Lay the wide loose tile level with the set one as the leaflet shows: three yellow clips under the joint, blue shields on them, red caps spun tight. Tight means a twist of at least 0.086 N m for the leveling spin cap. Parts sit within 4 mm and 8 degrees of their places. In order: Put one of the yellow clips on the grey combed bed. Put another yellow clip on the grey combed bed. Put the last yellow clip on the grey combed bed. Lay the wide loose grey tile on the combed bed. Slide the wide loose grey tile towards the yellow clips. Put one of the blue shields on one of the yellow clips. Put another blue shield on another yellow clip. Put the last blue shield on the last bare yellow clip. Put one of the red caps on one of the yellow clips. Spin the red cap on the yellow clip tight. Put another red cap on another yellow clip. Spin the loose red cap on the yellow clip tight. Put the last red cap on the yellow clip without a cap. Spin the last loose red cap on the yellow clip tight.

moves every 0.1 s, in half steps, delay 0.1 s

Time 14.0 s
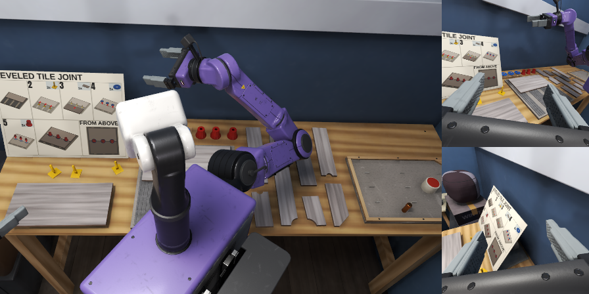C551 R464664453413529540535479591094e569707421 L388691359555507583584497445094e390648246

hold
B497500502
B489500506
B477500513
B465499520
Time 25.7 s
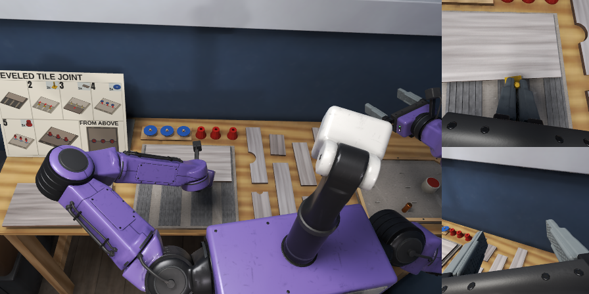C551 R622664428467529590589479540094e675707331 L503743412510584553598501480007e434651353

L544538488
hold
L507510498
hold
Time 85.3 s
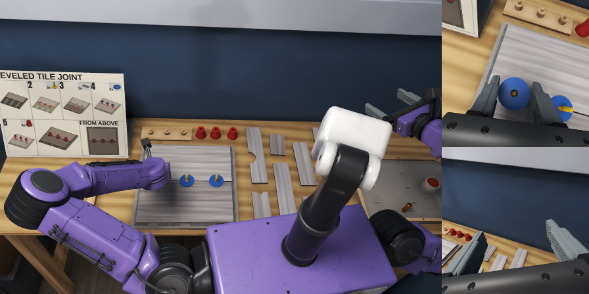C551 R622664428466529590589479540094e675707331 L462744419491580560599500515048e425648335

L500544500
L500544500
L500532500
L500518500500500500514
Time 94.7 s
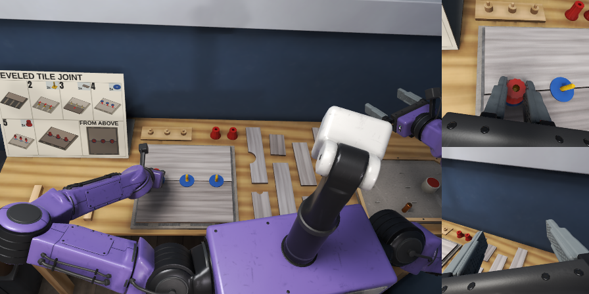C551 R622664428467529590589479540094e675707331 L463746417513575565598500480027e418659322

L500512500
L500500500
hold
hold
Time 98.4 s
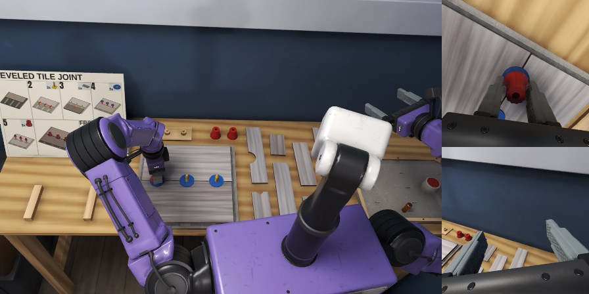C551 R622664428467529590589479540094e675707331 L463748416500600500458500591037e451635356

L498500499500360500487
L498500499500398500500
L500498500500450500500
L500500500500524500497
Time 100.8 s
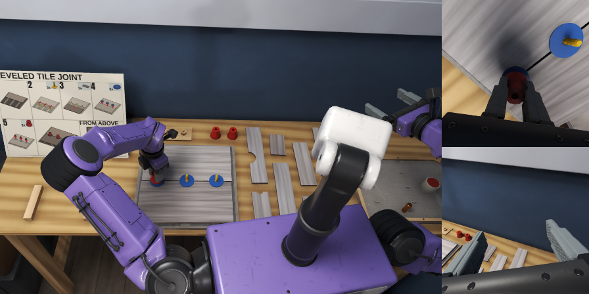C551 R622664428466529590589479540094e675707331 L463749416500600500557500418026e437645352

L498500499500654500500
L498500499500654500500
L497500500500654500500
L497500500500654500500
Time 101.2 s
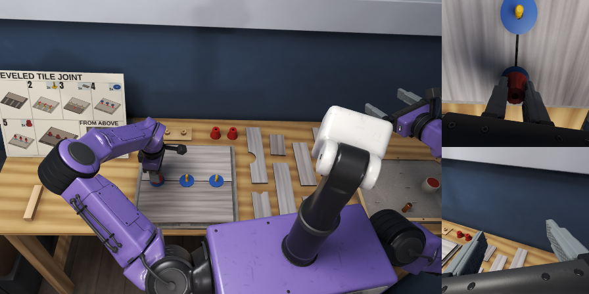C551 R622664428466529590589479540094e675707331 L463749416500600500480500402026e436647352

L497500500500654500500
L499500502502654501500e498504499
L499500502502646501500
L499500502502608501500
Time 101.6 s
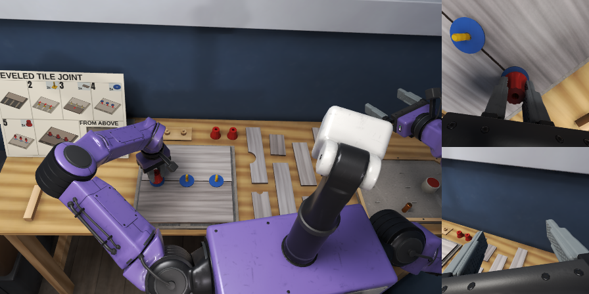C551 R622664428466529590589479540094e675707331 L463749416500600500415500448026e434649351

L499500502500564500500
hold
hold
hold
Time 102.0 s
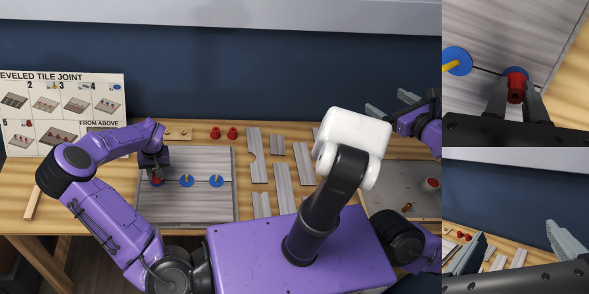C551 R622664428466529590589479540094e675707331 L463749416500600500402500483026e434649351

hold
L500500500500454503510
L500500500499408502500
L500500500499368502500
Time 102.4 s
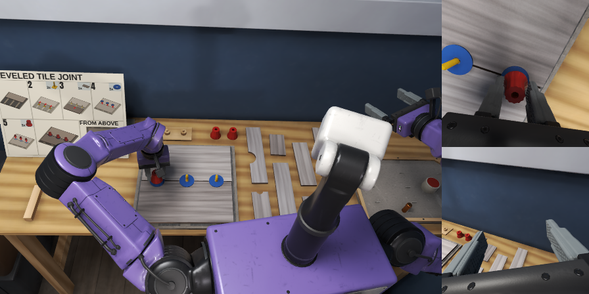C551 R622664428466529590589479540094e675707331 L463749416500600500403500474036e434649351

L500500500500350500500e507492504
L498500499500346500500
L500500500500344500500
L501500498500344500500
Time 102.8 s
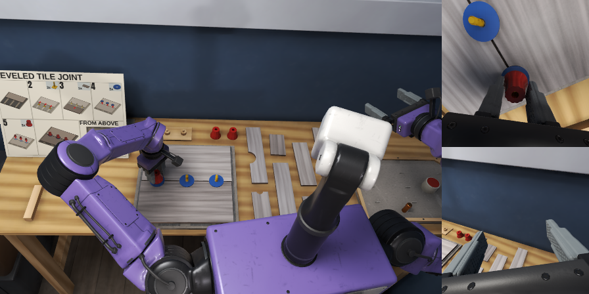C551 R622664428467529590589479540094e675707331 L463749416499600500449499414036e435648352

L500500500500344500500e510488503
L500500500500344500500
L500500500500344500500
L501500498500344500500
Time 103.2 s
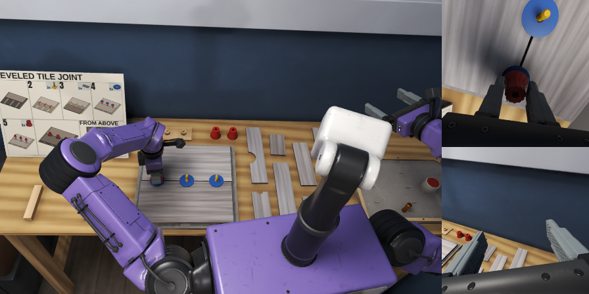C551 R622664428467529590589479540094e675707331 L463749416500600499529499404036e436647352

L501500498499344502500
L501500498499344502500e515484505
L500500500499344502500
L500498500502344501500
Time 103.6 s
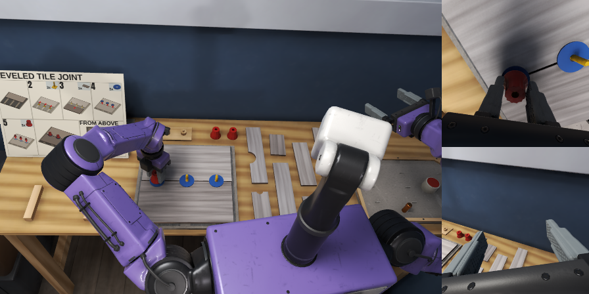C551 R622664428467529590589479540094e675707331 L463749416500600499590499456036e438645353

L500500500502344501500e519482506
L500500500500344500500
L500500500500344500500
L499500502500344500500e525480508
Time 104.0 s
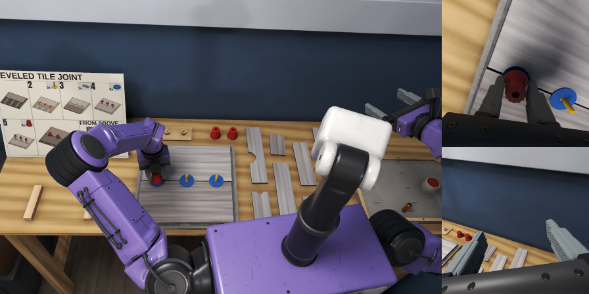C551 R622664428467529590589479540094e675707331 L463749416501600500593500537036e440642353

L500498500500344500500
L500500500499344502500
L500500500500344500500
L500500500500344500500e536476513
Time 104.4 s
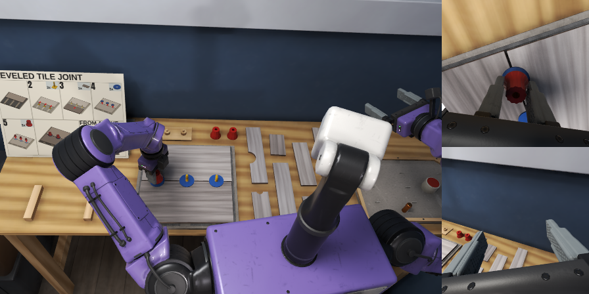C551 R622664428467529590589479540094e675707331 L463749416501600500535500593036e444639355

L500500500500344500500
L500500500500344500500
L500500500500344500500
L500498500500344500500e551478515
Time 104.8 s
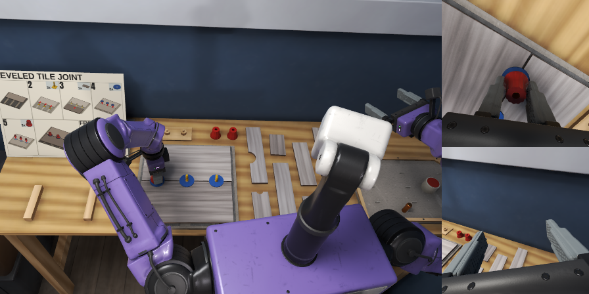C551 R622664428467529590589479540094e675707331 L463749416500600501455499589036e450636356

L500498500500352500488
L498498499498392499500
L498500499500446500500
L498500499500522500500
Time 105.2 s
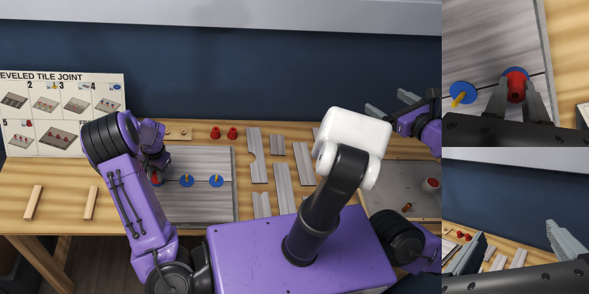C551 R622664428467529590589479540094e675707331 L463749416500600501407500537026e457633358

L498500499500584500500
L500500500500628500497
L500500500500646500500e457520489
L500502500500654500500
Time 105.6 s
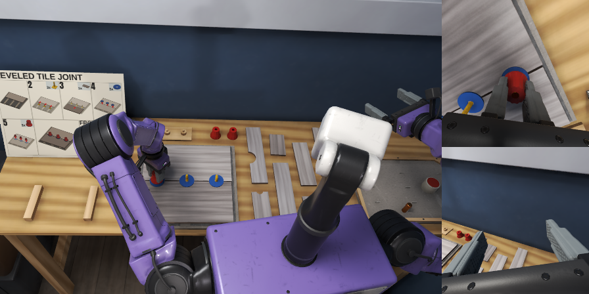C551 R622664428466529590589479540094e675707331 L463749416500600501428500570026e454634358

L500500500500654500500
L500500500500656500500
L498500499500656500500
L498500499500656500500e469522490
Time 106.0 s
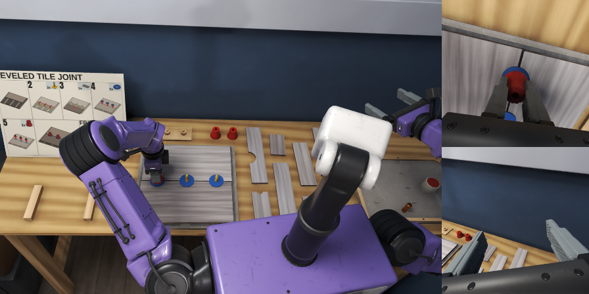C551 R622664428466529590589479540094e675707331 L463749416500600500502500600026e447637356

L500500500500656500500
L500500500500656500500
L500502500500654500500
L498502499501656498500e478518495
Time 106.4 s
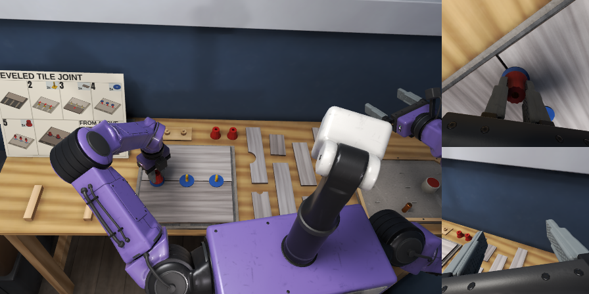C551 R622664428466529590589479540094e675707331 L463749416500600500575500566026e443641354

L498502499501656498500
L498500499500656500500
L498500499500656500500
L498500499500656500500
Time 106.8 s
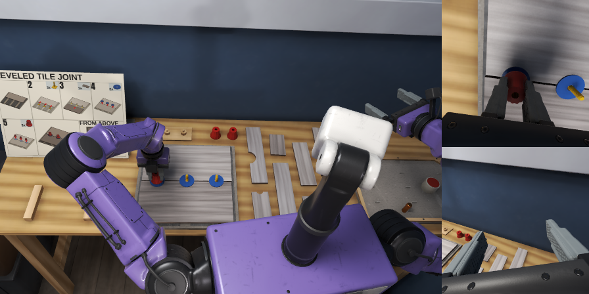C551 R622664428466529590589479540094e675707331 L463749416500600500599500489026e439644353

L498500499500656500500
L500500500500656500500e491512498
L500502500500654500500
L500502500500654500500
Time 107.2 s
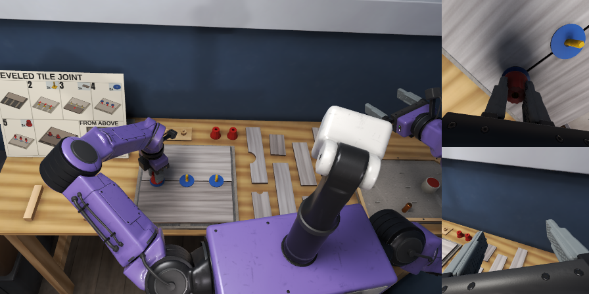C551 R622664428466529590589479540094e675707331 L463749416500600500559500419026e437646352

L500500500500656500500
L500500500500656500500
L498500499500656500500e496506499
L498502499500656500500
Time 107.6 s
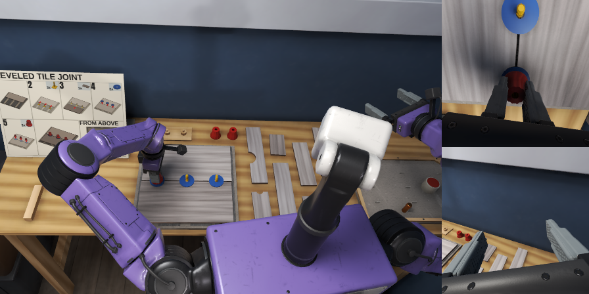C551 R622664428466529590589479540094e675707331 L463750416500600500481500402026e435648352

L500502500500656500500
L500500500500656500500
L499500502500648500500
L497500500500610500500
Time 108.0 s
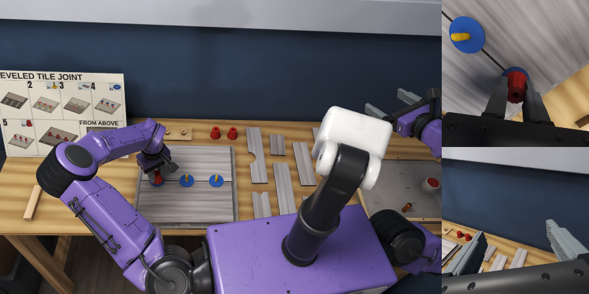C551 R622664428466529590589479540094e675707331 L463750416500600500415500448026e434649351

hold
L500500500
L500500500499508502500
hold
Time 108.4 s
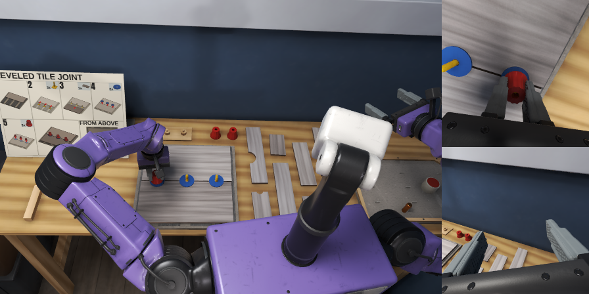C551 R622664428466529590589479540094e675707331 L463750416500600501402500482026e433650351

hold
hold
L500500500500454500510
L498500499500408500500e506492502
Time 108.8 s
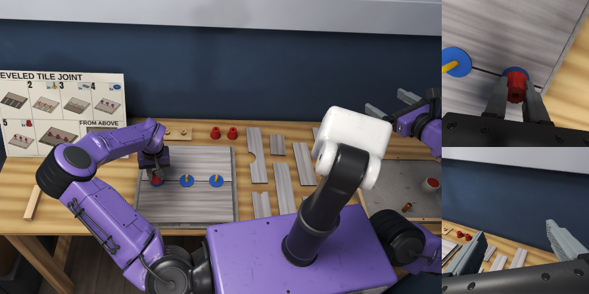C551 R622664428466529590589479540094e675707331 L463750416500600500402500483026e434650351

L498500499500368500500
L500500500500352500500
L500500500500346500500
L500500500500344500500
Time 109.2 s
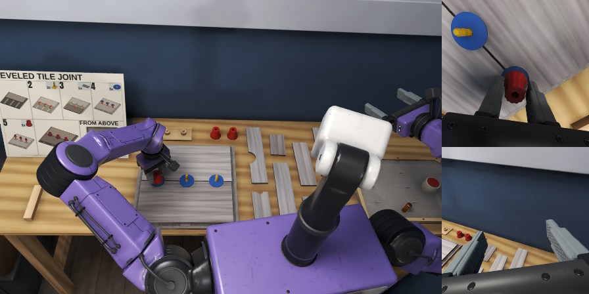C551 R622664428466529590589479540094e675707331 L463750416500600500432500427036e434649352

L500500500500344500500e510490503
L500500500500344500500
L500500500499344502500
L501500498499344502500
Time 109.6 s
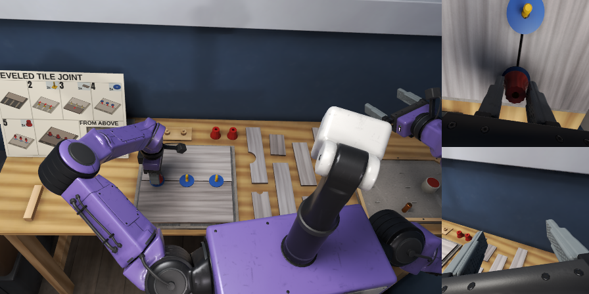C551 R622664428467529590589479540094e675707331 L463750416500600500508500400036e436648352

L500500500499344502500
L500500500500344500500e512486505
L500500500502344501500
L500500500502344501500
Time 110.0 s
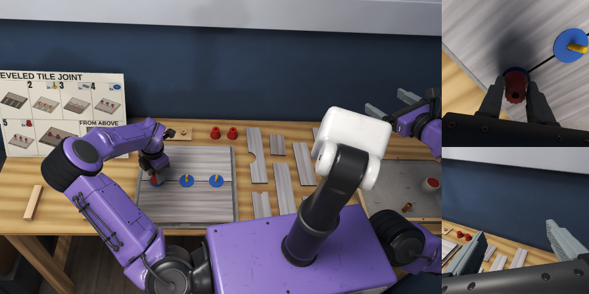C551 R622664428467529590589479540094e675707331 L463750416500600499579499439036e437646353

L501500498500346500500
L501500498500344500500e516484506
L500500500500344500500
L500498500500344500500
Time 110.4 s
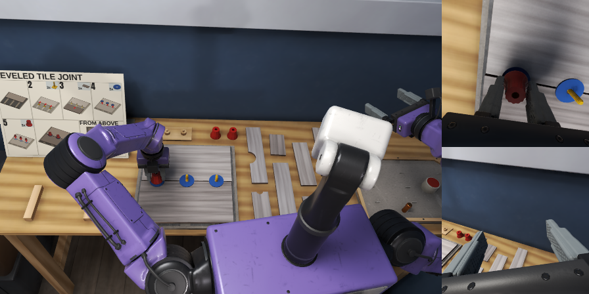C551 R622664428467529590589479540094e675707331 L463750416501600500599499516036e439644353

L500500500500344500500
L500500500500344500500e525480508
L500500500499344502500
L500498500499344502500
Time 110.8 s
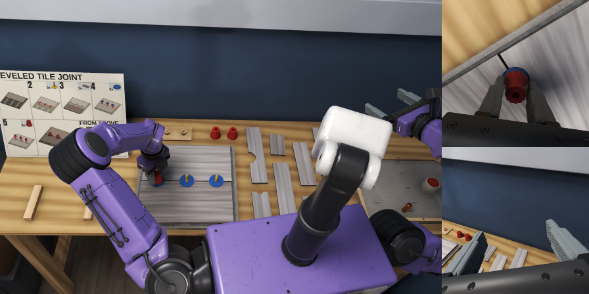C551 R622664428467529590589479540094e675707331 L463750416501600500554499584036e442641354

L500498500499344502500e535476512
L500500500500344500500
L498500499500344500500e542476512
L500500500500344500500
